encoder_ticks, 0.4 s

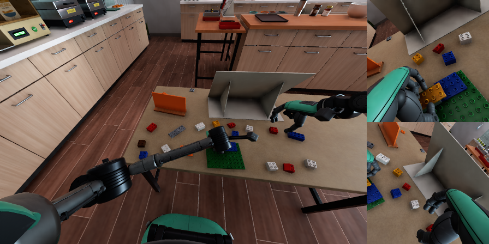R joints 20 50 1 109 62 -77 -10, 511 -326 878, 0 1 -100, 89 45 1, 42, tips 15 18 124, 24 75 125, 6 75 125, -10 40 66, -22 39 60. L joints 45 7 -66 94 7 -82 75, 468 -113 750, -5 -19 -98, -100 -6 6, 16, tips 18 -25 107, 18 -67 107, 6 -45 63, -10 -43 56, -22 -42 51. Torso joints 217. Base. Head 7 40. Camera 151 10 1264, 65 9 -75, 12 -99 -2
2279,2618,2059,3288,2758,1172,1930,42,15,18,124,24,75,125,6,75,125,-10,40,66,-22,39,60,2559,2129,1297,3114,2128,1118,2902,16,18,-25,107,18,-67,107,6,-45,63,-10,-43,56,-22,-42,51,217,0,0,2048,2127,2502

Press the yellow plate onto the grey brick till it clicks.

2279,2619,2059,3289,2758,1172,1930,42,15,18,124,24,75,125,6,75,125,-10,40,67,-21,39,59,2563,2126,1308,3098,2160,1125,2878,1,18,-31,105,19,-61,105,6,-45,63,-10,-43,56,-22,-42,51,217,0,0,2048,2127,2502
